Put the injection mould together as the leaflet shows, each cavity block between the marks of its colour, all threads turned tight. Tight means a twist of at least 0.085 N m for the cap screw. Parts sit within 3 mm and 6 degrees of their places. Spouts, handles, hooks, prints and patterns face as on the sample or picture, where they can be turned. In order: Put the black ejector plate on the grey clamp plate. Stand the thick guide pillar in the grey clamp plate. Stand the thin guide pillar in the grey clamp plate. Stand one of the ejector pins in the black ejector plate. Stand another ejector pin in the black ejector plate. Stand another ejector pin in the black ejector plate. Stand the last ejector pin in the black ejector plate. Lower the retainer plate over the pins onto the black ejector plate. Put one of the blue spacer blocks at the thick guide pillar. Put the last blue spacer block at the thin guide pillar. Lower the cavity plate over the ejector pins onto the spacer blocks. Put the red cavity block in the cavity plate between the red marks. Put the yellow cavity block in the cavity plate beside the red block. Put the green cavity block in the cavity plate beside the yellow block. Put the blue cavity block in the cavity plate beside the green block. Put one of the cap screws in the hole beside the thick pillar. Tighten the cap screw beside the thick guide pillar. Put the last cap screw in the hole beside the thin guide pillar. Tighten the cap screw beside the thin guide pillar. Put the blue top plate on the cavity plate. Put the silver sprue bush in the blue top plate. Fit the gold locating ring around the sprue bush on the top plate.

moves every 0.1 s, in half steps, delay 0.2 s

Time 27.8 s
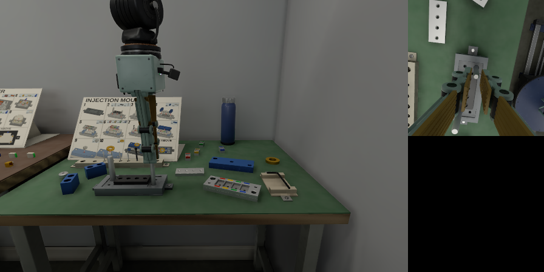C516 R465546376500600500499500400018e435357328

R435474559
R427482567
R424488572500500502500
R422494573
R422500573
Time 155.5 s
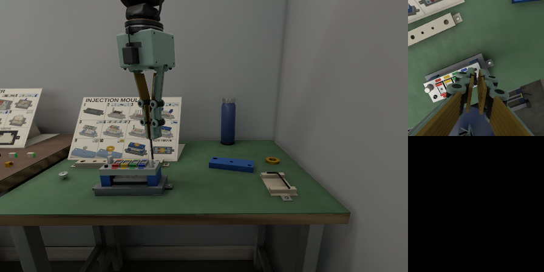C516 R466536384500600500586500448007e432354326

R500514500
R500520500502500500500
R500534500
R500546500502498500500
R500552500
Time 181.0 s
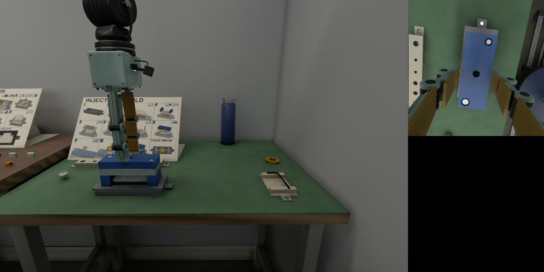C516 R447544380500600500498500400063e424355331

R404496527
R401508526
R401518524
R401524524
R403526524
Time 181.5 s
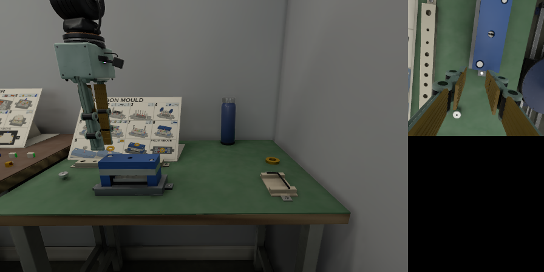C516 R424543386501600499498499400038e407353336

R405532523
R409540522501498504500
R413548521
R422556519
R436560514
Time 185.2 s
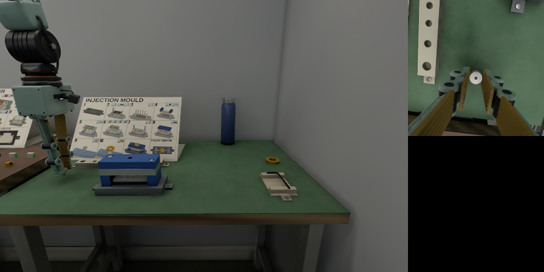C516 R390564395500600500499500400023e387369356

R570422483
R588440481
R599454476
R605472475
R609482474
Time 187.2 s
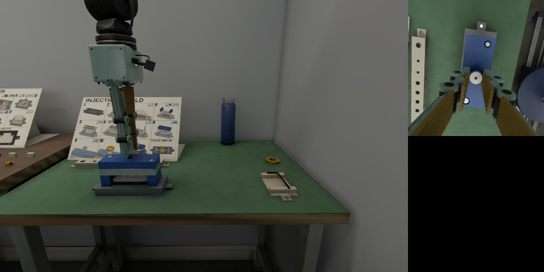C516 R450545380500600500498500400023e426355331

R500512500
R500512498
R500512500
R500514500
R500516500
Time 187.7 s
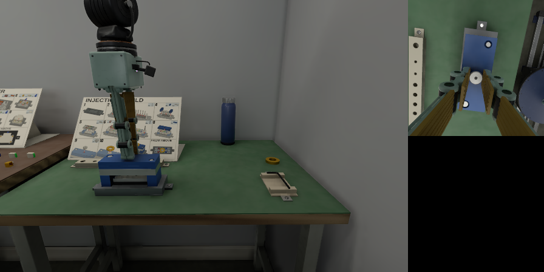C516 R450548380500600500498500400023e426357333

R500520500
R500526500
R500532500
R500538500
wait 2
R500522500
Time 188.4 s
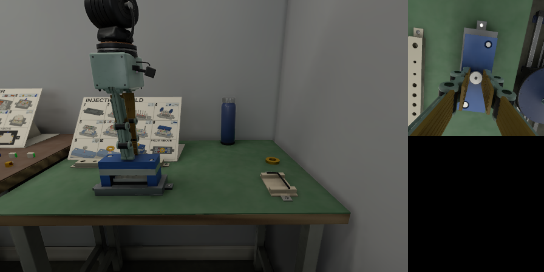C516 R450548380500600500498500400023e427358334

R500508500
R500502500
R500498500
hold
R500496500
hold
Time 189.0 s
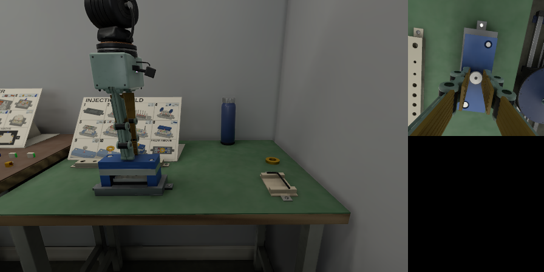C516 R450548380500600500498500400023e426357333

hold
R500500500500500500510
R500502500500500500508
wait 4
R500502500
hold
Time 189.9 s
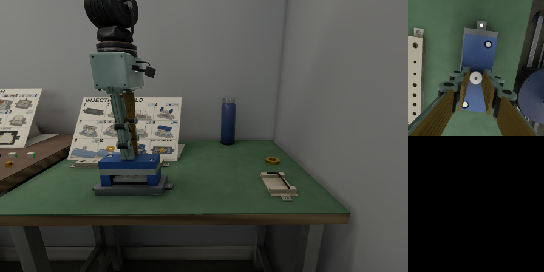C516 R450548380500600500498500400032e427357333

hold
R500486500
R507472503
R531464512
R560470523500500500530
R585482532
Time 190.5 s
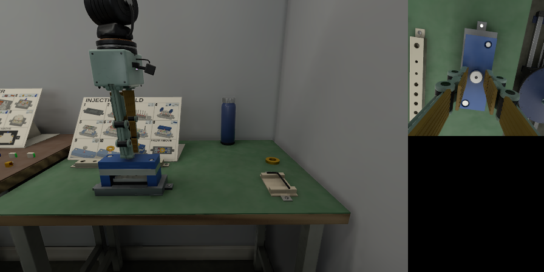C516 R450545380500600500498500400032e426355332

R598492536
R605500538
R605504540
R605506538
R605510540
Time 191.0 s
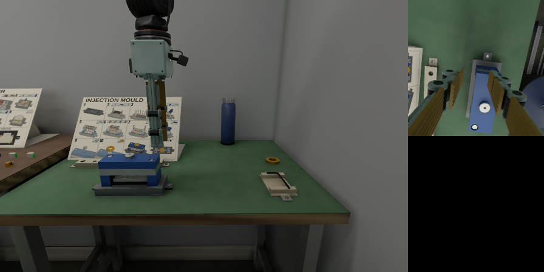C516 R475540389499600499498499400061e440362331

R605512538
R603514539
R603514539
R603516541
R603520541
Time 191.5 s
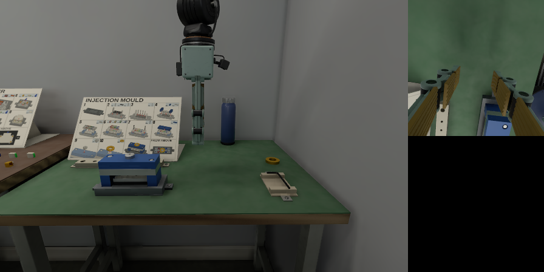C516 R502543399498600499498499400062e455376335

R603522541
R603524539
R603526539
R603530539
R601532539503498495500
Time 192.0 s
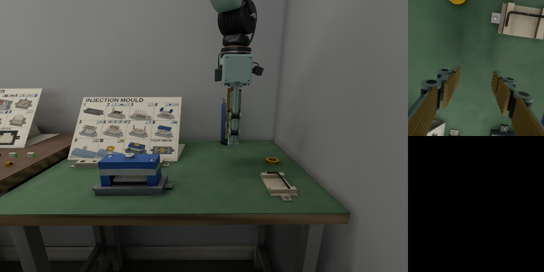C516 R527547409498600499498499400061e467391338

R599536540
R598542538503500495500
R592550535
R579556534
R554552523
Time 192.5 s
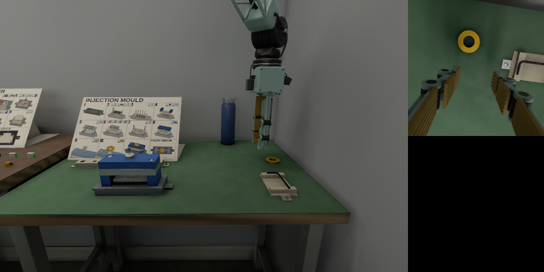C516 R556556419498600498499498400062e484425344

R527540512
R510522506
hold
hold
hold
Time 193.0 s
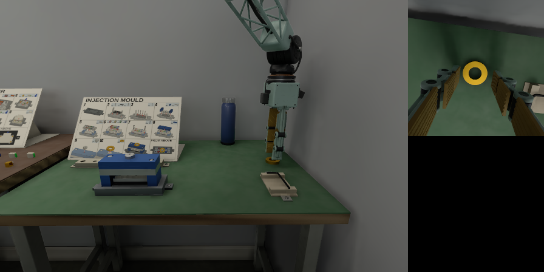C516 R566566423499600499499499400062e488440345

hold
hold
R500502502
hold
hold
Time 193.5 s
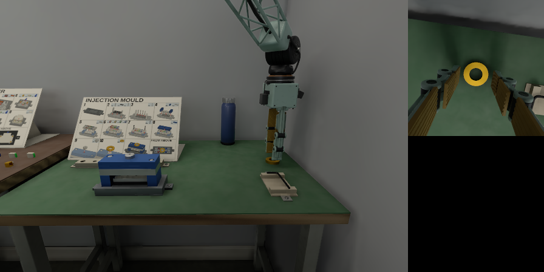C516 R566566423500600500499500400061e488438345

hold
R498512498
R498524498
R500526500
R500518500
R500510500
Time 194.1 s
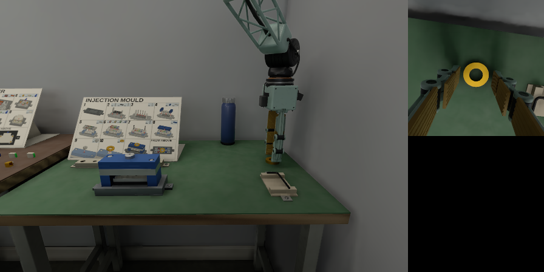C516 R565570423500600500499500400062e488441346

hold
hold
R500498500500500500484
hold
hold
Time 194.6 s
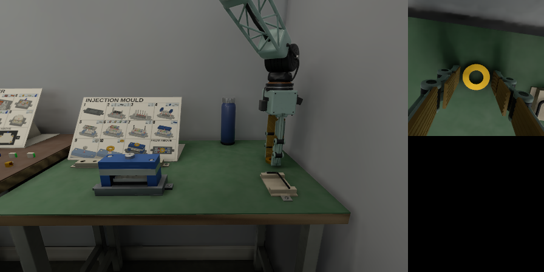C516 R565571423500600500499500400061e488442346

hold
hold
hold
R500486500
R496466499
R482436492
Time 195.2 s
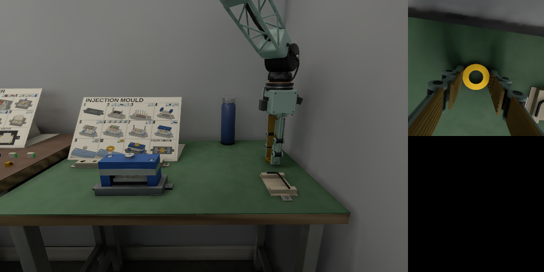C516 R565571423500600500499500400048e488441346

R464416485
R440416478
R422428472
R408444465
R402454462
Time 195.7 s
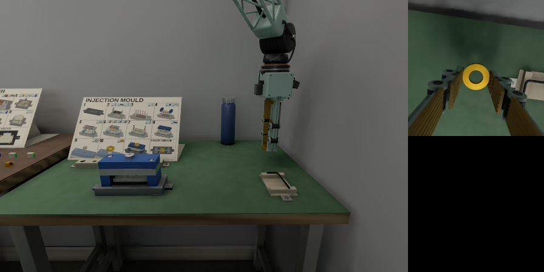C516 R556554420501600501499501400048e480414342

R398464463
R397472461
R397476461
R395482462
R395486462
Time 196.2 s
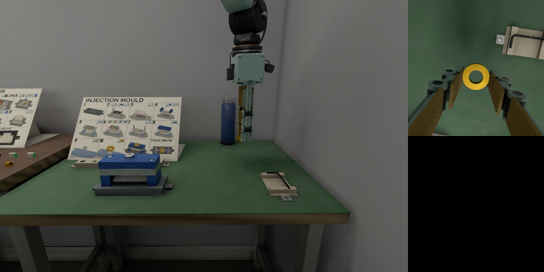C516 R532545411502600501499501400048e468391338

R395488462
R395492462
R395494460
R395496462
R395498462
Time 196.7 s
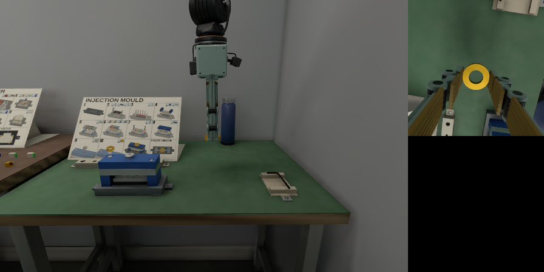C516 R505541401502600501499501400048e453372333

R395502462
R395502460
R395502462
R395504462
R400506463
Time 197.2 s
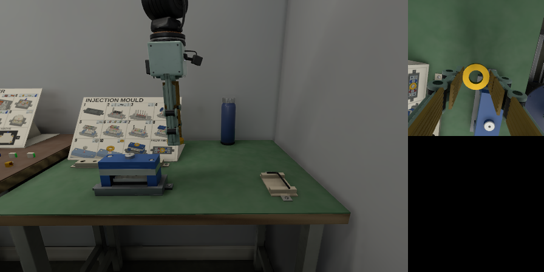C516 R474541389502600501499501400048e435359330

R406508465
R428506473
R453506482
R478502493
hold
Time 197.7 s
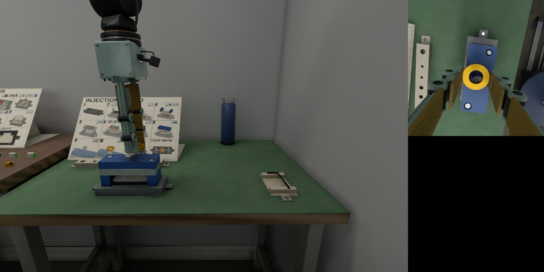C516 R452542381502600501499501400048e425354330

R502500502498502502500
hold
hold
hold
hold
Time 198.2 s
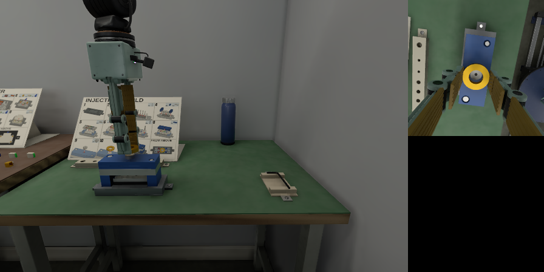C516 R449542380500600500498500400048e424354330

R500498500
hold
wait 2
R500508500
R500516500
R500520500
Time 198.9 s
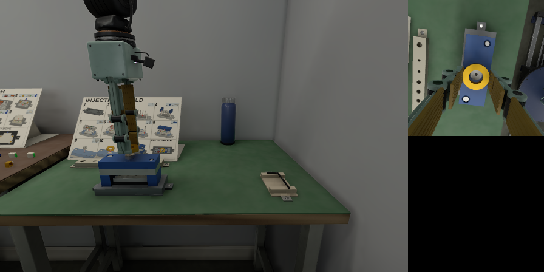C516 R449543380500600500498500400048e425354330

R500516498
R500512500
R500510500
R500508500
R500506500
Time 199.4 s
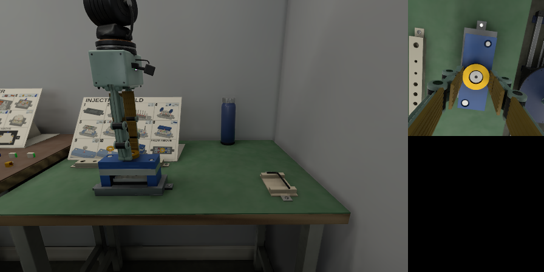C516 R449547380500600500498500400048e426356333

hold
R500504500
hold
hold
R500502500500500500508
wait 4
